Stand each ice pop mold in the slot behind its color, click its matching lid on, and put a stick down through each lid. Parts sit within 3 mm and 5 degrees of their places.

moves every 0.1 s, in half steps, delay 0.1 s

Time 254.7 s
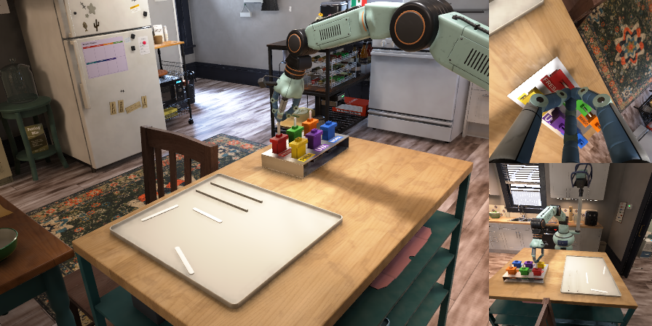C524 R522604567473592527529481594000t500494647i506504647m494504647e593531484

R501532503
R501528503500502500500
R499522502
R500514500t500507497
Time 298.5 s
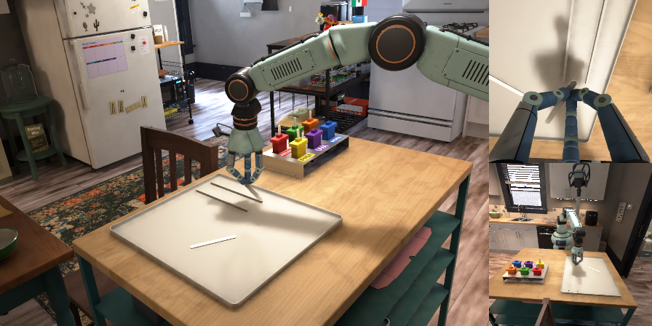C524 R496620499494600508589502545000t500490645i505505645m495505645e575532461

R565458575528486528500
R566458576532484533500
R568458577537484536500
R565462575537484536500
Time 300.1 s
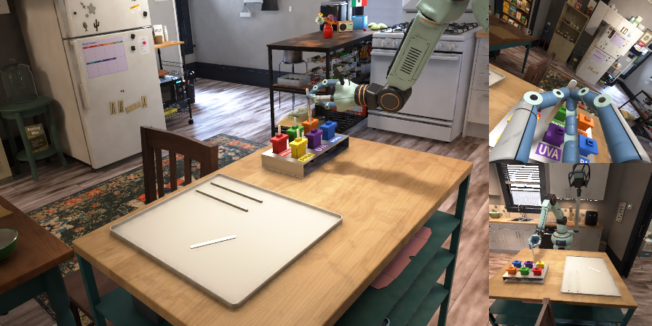C524 R549587566421508561561501579000t500490645i505505645m495505645e617509486

R515528523508502507500
R506514510
R502506504
hold
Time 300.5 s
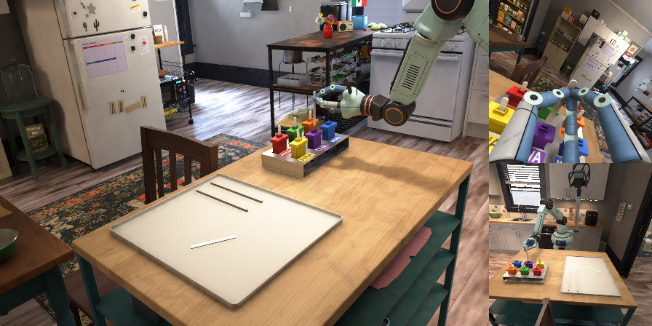C524 R553592572421499561561499579000t500490645i505505645m495505645e618518494

hold
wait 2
R497510501500498500500
R497518501
R499518502498498499500
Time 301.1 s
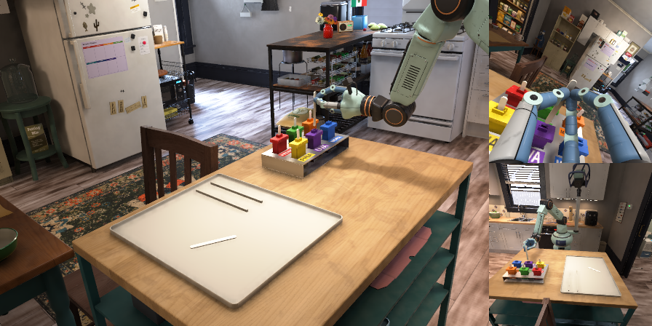C524 R553593573421499561561499579000t500490645i505505645m495505645e618519495

R499510502
R500508500
R500510500
R500512500
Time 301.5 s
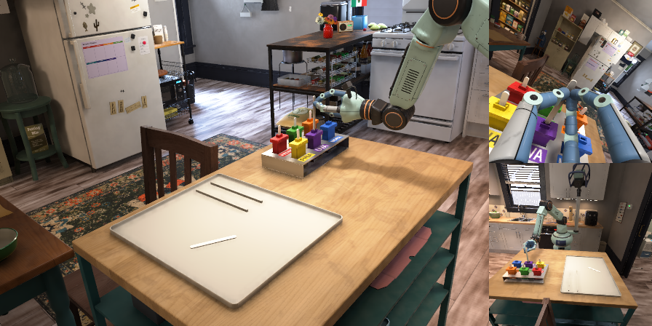C524 R553596573420500560560499580000t500490645i505505645m495505645e618521496

R500512500
R500510500
R500508500
hold
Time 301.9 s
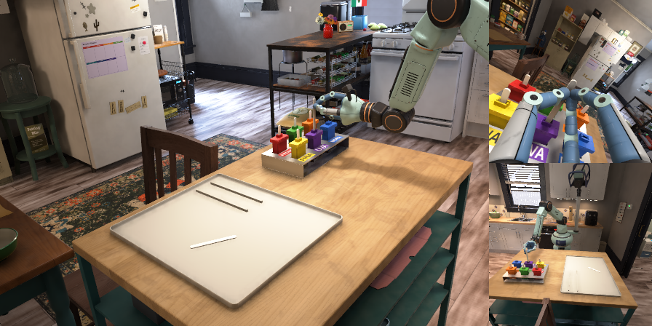C524 R553598573420499560560499580000t500490645i505505645m495505645e617522497

hold
hold
R500516500
R500530500
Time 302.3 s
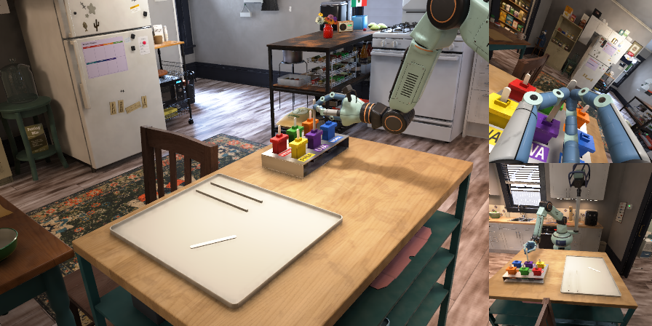C524 R553598573420499560560499580000t500490645i505505645m495505645e617522497

R500540500
R500542500
R500540500
R500534500
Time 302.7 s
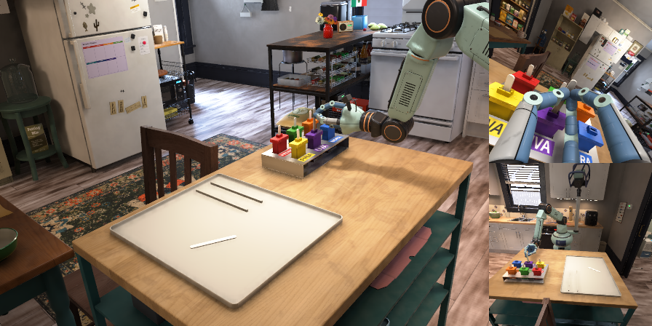C524 R553606573420499560560499580000t500490645i505505645m495505645e616528500

R500522500
Ri469480469m531480468
Rt500518488i478485480m523485479
Rt500501497i498497495m503497494
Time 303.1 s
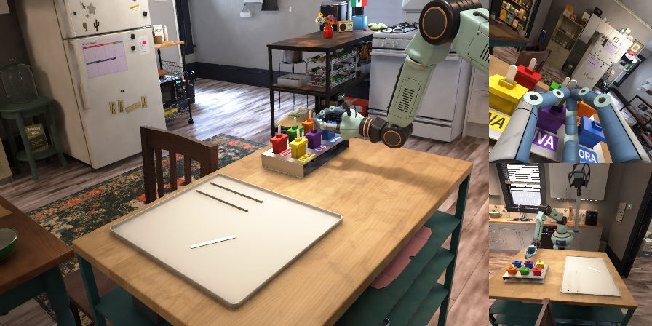C524 R553609573420499560560499580000t500490645i505505645m495505645e615531501

Rt500489501i513506501m487506501
Rt500487502i515508502m485507502
Rt500487503
Rt500495502i507504502
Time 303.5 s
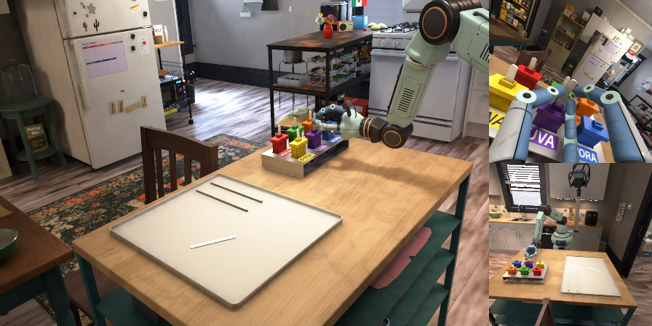C524 R553610573420500560560499580022t500479646i515509646m485509646e615531501

Rt500499500
R501496498t500501500m499501500
R507478492
R512460488499502497500
